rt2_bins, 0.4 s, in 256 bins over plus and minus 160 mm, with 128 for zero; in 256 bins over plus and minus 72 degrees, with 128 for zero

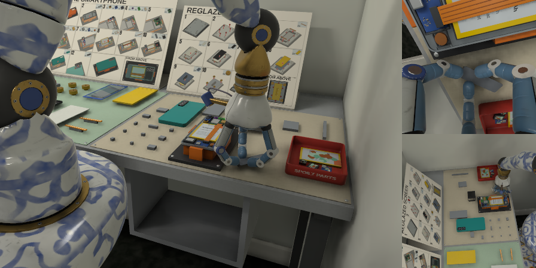R 366 -212 7, 0 0 -100, 85 -53 0, 20, tips 0 -18 132, 16 9 132, -16 9 132. Base. Camera -152 -419 324, 78 46 -42, 52 -85 3

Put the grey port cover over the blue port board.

0 128 128 134 128 128 128 224 128 128 128 128 128 128 128 128 128 128 128 128
